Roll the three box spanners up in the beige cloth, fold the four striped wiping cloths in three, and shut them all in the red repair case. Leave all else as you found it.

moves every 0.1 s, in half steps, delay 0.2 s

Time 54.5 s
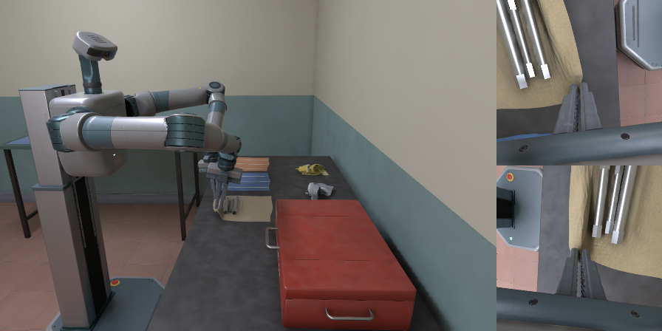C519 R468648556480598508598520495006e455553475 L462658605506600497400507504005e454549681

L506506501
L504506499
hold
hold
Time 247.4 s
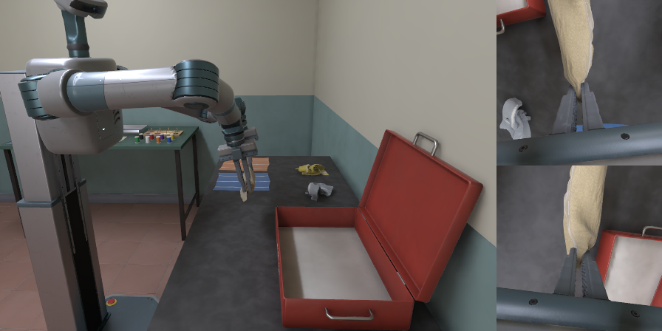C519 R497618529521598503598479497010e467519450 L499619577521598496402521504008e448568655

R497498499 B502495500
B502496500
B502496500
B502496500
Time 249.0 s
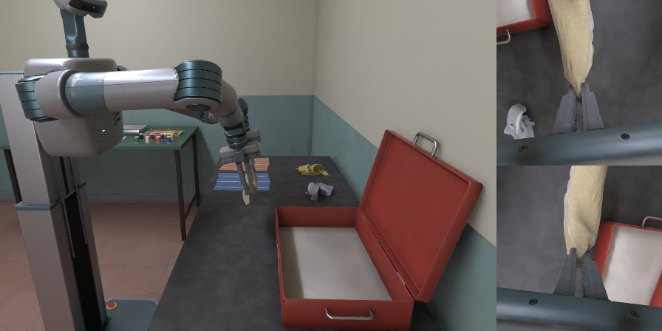C519 R499618523521598503598479496010e470519444 L501619572521598496402521504008e450568650

B500499500
hold
hold
hold
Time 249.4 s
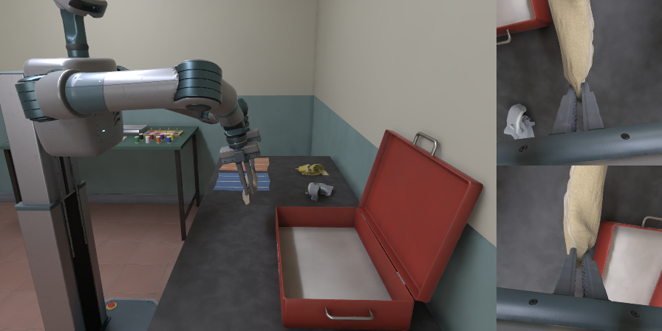C519 R499618523521598502598479497010e470519444 L501619572521598496402521504008e450568650

B501499500
B501498500
B501497500
hold
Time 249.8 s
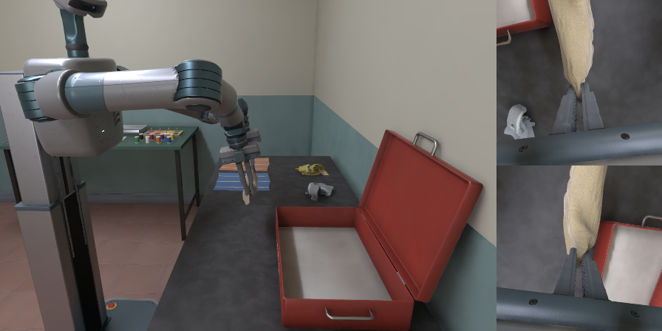C519 R499618522521598502598479497010e470519444 L502619571521598496402521504008e451568649

B501497500
B501497500
B502497500
B502497500
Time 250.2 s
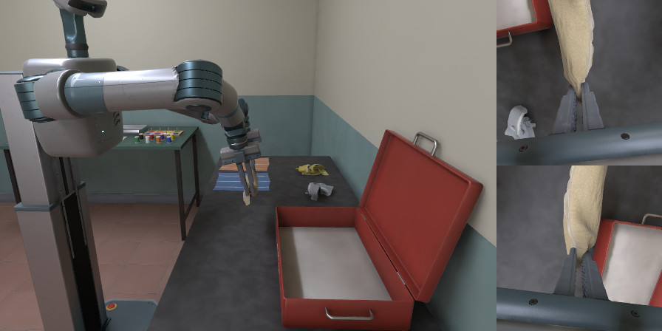C519 R500618521521598503598479496010e470519442 L502619570521598496402521504008e451568648

B502496500
B501496500
B501496500
B502495500
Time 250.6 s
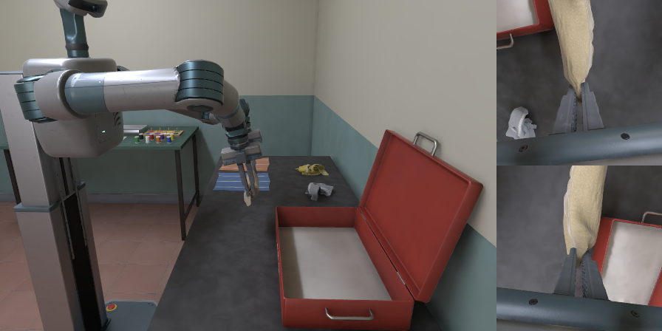C519 R500619519521598503598479496010e471519441 L503619568521598496402521504008e452568646

B502495500
B502495500
B502495499
B502495500
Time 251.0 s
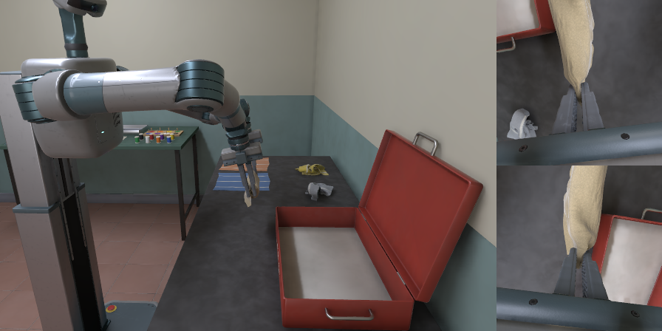C519 R501619517521598503598479496010e471519439 L503619566521598496402521504008e452568644

B502495500
B502495500
B502495500
B502495500
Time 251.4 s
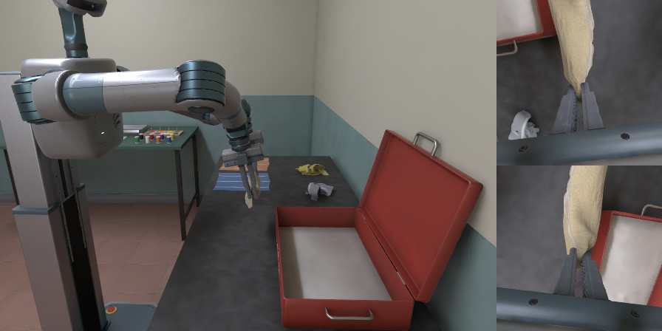C519 R502618515521598503598479496010e472519437 L504619564521598496402521504008e453568642

B502495500
B502495500
B502495500
B502495500
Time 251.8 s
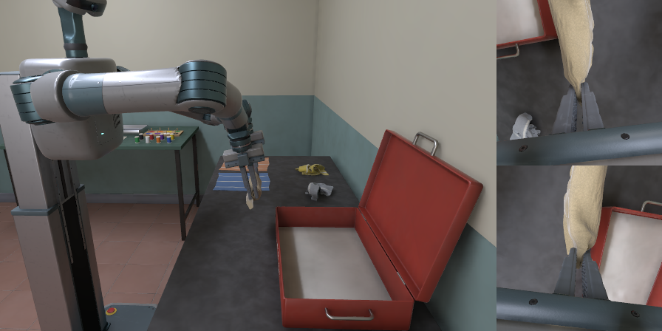C519 R503618513521598503598479496010e473519434 L505619562521598496402521504008e454568640

B502495500
B502495500
B502495500
B502496500
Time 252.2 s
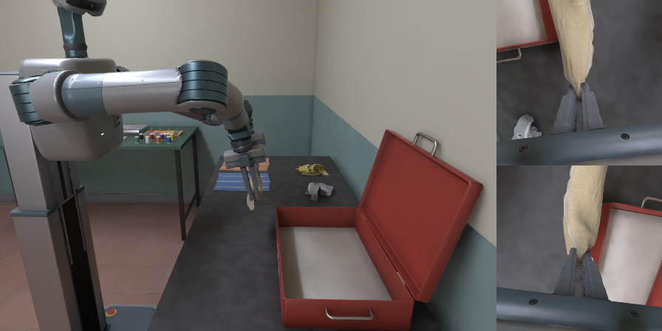C519 R503618511521598503598479496010e474519432 L506619560521598496402521504008e455568638

B502496500
B502496500
B501496500
B501497500
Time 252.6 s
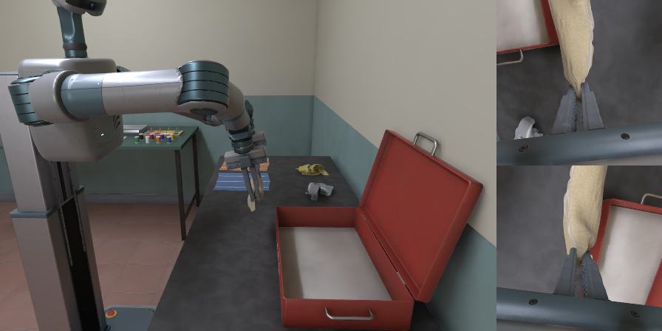C519 R504618509521598503598479496010e474519430 L506619558521598496402521504008e456568636

B501497500
B501497500
B501497500
hold
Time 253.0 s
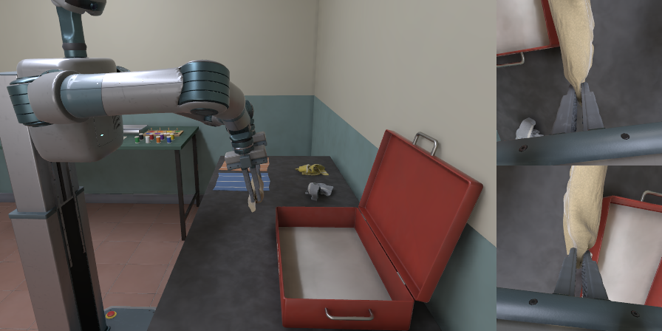C519 R504618507521598503598479496010e475519429 L507619556521598496402521504008e456568634

B501499499
B501499499
B501498500
hold
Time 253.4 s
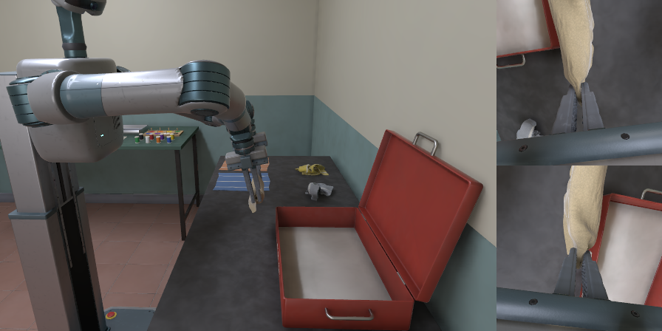C519 R505618507521598502598479496010e475519428 L507619556521598496402521504008e457568634

hold
hold
hold
hold
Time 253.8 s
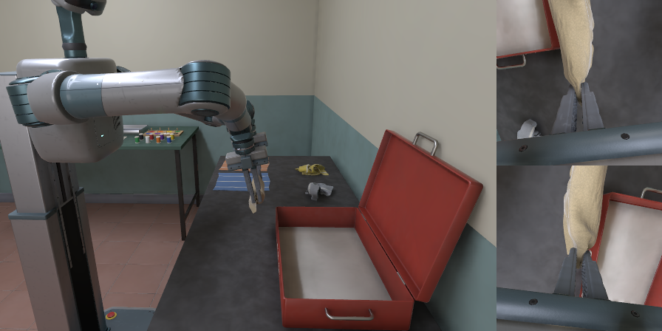C519 R505618506521598503598479496010e475519428 L507619555521598496402521504008e456568633

B500499500
hold
B501498500
B501497500
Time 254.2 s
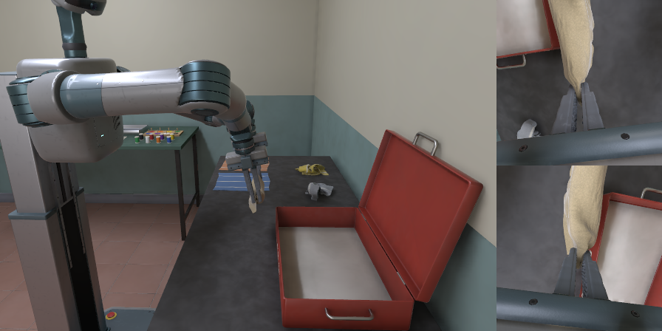C519 R505618506521598502598479496010e475519428 L507619555521598496402521504008e456568633

B501497500
B501497500
B502497500
B502497500
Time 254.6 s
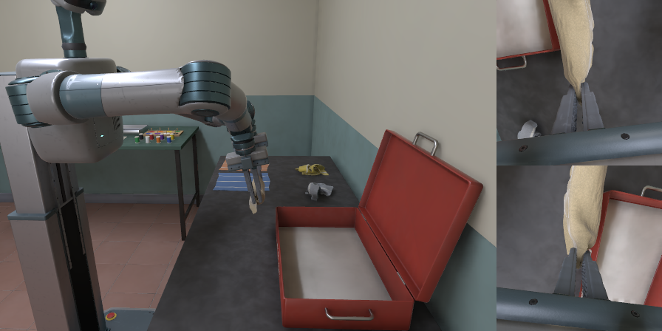C519 R505618505521598503598479496010e476519426 L508619554521598496402521504008e457568632

B501497500
B501496500
B502495500
B502495500
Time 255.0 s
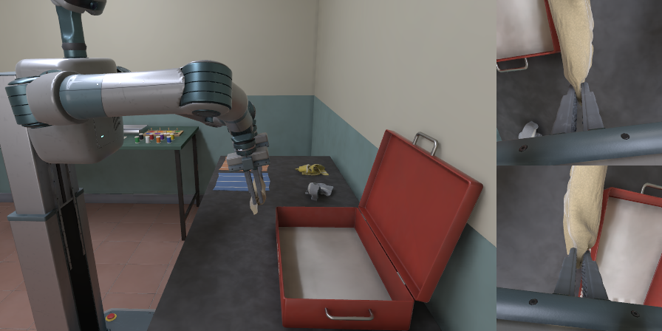C519 R506619504521598502598479496010e476519425 L508619552521598496402521504008e457568630

B502496500
B502496500
B502495500
B502495500
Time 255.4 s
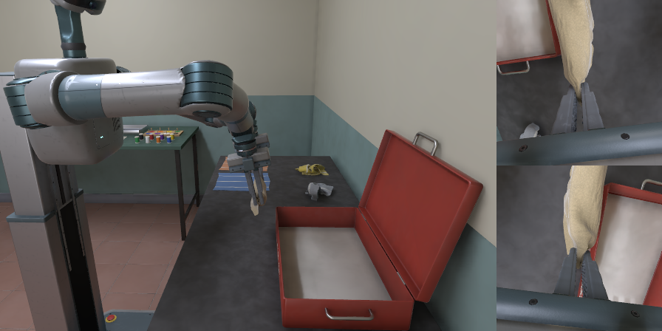C519 R507618501521598503598479496010e477519423 L509619550521598496402521504008e458568628

B502495500
B502495500
B502494500
B502495500
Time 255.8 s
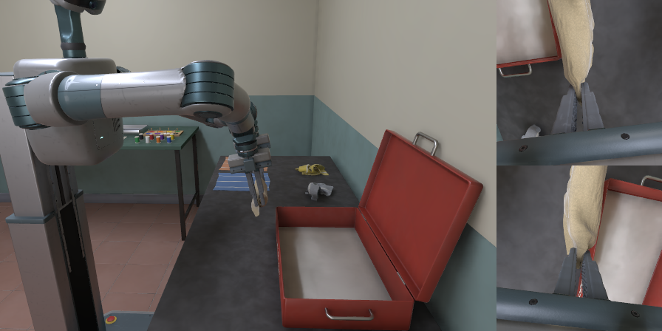C519 R507618499521598503598479496010e478519421 L510619548521598496402521504008e459568626

B502495500
B502495500
B502495500
B502495500
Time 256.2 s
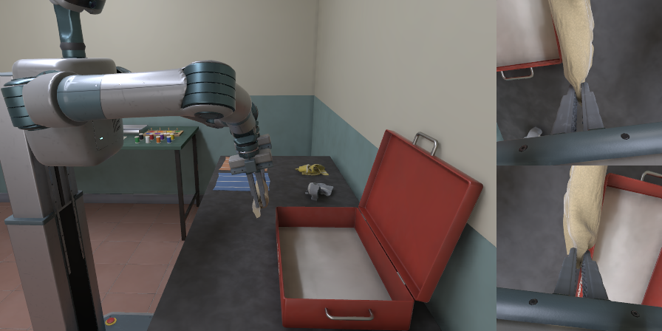C519 R508618497521598502598479496010e478519418 L510619546521598496402521504008e460568624

B502495500
B502495500
B502495499
B502496500
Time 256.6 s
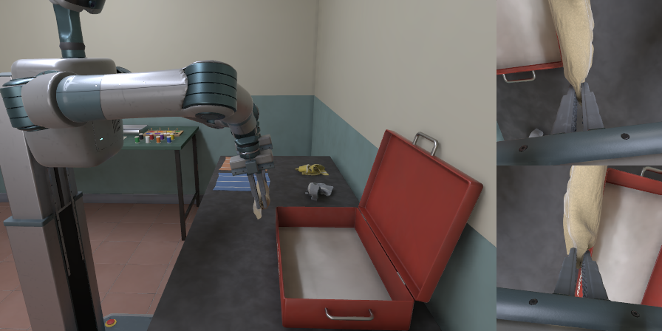C519 R509618495521598503598479496010e479519416 L511619544521598496402521504008e461568622

B502496500
B501496500
B501496500
B501497500
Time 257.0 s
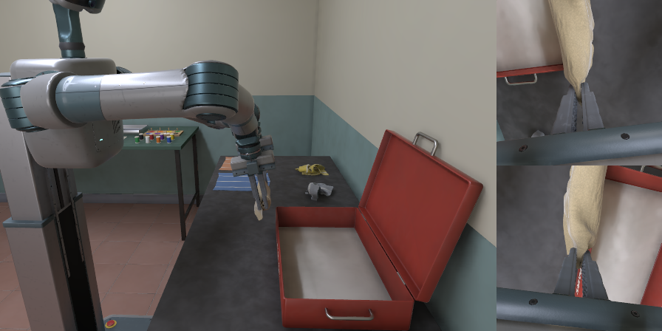C519 R510619493521598502598479496010e480519414 L512619542521598496402521504008e461568620

B501497500
B501497500
hold
B501498500
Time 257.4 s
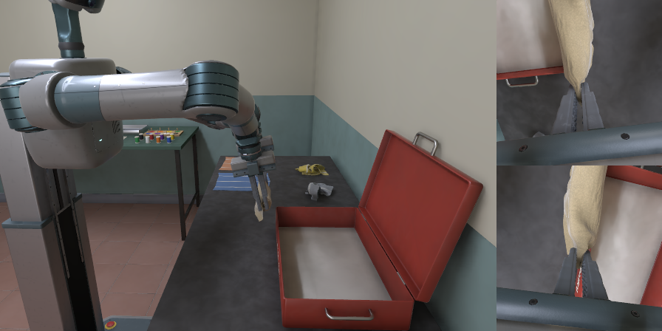C519 R510618492521598502598479496010e480519413 L512619541521598496402521504008e462568619

hold
B501498500
hold
hold
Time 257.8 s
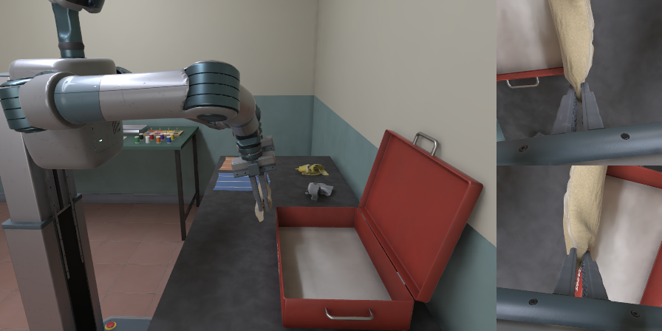C519 R510618491521598502598479496010e480519412 L513619540521598496402521504008e462568618

hold
hold
B501499500
B501498500
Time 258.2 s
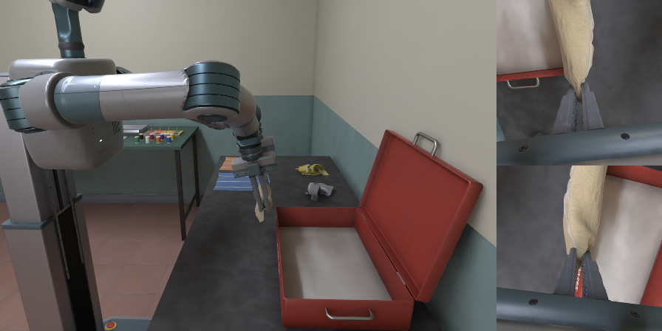C519 R510618491521598502598479496010e481519412 L513619540521598496402521504008e462568618

B501497500
B501497500
B501496500
B502496500
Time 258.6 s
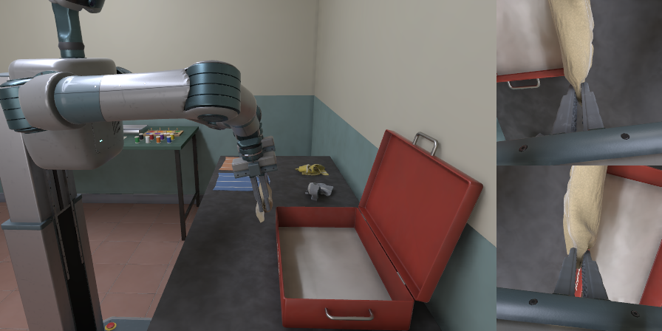C519 R511619490521598502598479496010e481519411 L513619539521598496402521504008e462568617

B502496500
B502496500
B502495500
B502495500
